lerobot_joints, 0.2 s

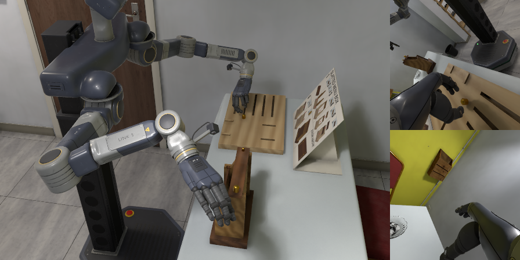R joints 89 92 -73 105 40 -79 65, 473 -539 377, 27 -32 -91, 58 -69 42, 96, tips 15 -12 123, 21 106 124, 4 106 125, -13 107 122, -28 104 102. L joints 59 73 -91 46 115 -93 -137, 486 389 82, 23 -12 -97, 45 89 0, 36, tips 15 -21 124, 24 -72 126, 6 -72 125, -10 -40 66, -21 -39 59. Torso joints 552. Base. Camera 548 -1198 1084, -15 80 -58, 99 16 -3
{"right_j1.pos": 88.5, "right_j2.pos": 91.9, "right_j3.pos": -72.7, "right_j4.pos": 105.1, "right_j5.pos": 40.3, "right_j6.pos": -79.1, "right_j7.pos": 64.8, "right_grip.pos": 100, "right_thumb_x.pos": 15.0, "right_thumb_y.pos": -12.1, "right_thumb_z.pos": 123.1, "right_index_x.pos": 21.1, "right_index_y.pos": 105.7, "right_index_z.pos": 124.2, "right_middle_x.pos": 4.0, "right_middle_y.pos": 106.3, "right_middle_z.pos": 125.3, "right_ring_x.pos": -12.5, "right_ring_y.pos": 106.7, "right_ring_z.pos": 121.6, "right_little_x.pos": -28.1, "right_little_y.pos": 104.4, "right_little_z.pos": 102.2, "left_j1.pos": 59.4, "left_j2.pos": 73.1, "left_j3.pos": -90.6, "left_j4.pos": 46.2, "left_j5.pos": 115.0, "left_j6.pos": -92.9, "left_j7.pos": -136.8, "left_grip.pos": 38, "left_thumb_x.pos": 15.0, "left_thumb_y.pos": -20.7, "left_thumb_z.pos": 124.3, "left_index_x.pos": 24.0, "left_index_y.pos": -72.1, "left_index_z.pos": 125.7, "left_middle_x.pos": 6.0, "left_middle_y.pos": -72.2, "left_middle_z.pos": 125.1, "left_ring_x.pos": -9.9, "left_ring_y.pos": -40.1, "left_ring_z.pos": 66.0, "left_little_x.pos": -21.4, "left_little_y.pos": -39.0, "left_little_z.pos": 59.4, "t1.pos": 552.1, "forward.pos": 0.0, "left.pos": 0.0, "turn_left.pos": 0.0}

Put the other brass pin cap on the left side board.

{"right_j1.pos": 88.5, "right_j2.pos": 91.9, "right_j3.pos": -72.7, "right_j4.pos": 105.0, "right_j5.pos": 40.3, "right_j6.pos": -79.1, "right_j7.pos": 64.8, "right_grip.pos": 100, "right_thumb_x.pos": 14.9, "right_thumb_y.pos": -12.0, "right_thumb_z.pos": 123.1, "right_index_x.pos": 21.1, "right_index_y.pos": 105.6, "right_index_z.pos": 124.2, "right_middle_x.pos": 3.9, "right_middle_y.pos": 106.3, "right_middle_z.pos": 125.3, "right_ring_x.pos": -12.6, "right_ring_y.pos": 106.7, "right_ring_z.pos": 121.6, "right_little_x.pos": -28.2, "right_little_y.pos": 104.3, "right_little_z.pos": 102.2, "left_j1.pos": 56.8, "left_j2.pos": 71.7, "left_j3.pos": -92.4, "left_j4.pos": 42.2, "left_j5.pos": 115.7, "left_j6.pos": -91.1, "left_j7.pos": -139.4, "left_grip.pos": 30, "left_thumb_x.pos": 15.0, "left_thumb_y.pos": -24.7, "left_thumb_z.pos": 124.3, "left_index_x.pos": 24.0, "left_index_y.pos": -66.1, "left_index_z.pos": 125.7, "left_middle_x.pos": 6.0, "left_middle_y.pos": -67.2, "left_middle_z.pos": 125.1, "left_ring_x.pos": -9.9, "left_ring_y.pos": -40.1, "left_ring_z.pos": 66.1, "left_little_x.pos": -20.7, "left_little_y.pos": -39.1, "left_little_z.pos": 58.9, "t1.pos": 552.0, "forward.pos": 0.0, "left.pos": 0.0, "turn_left.pos": 0.0}
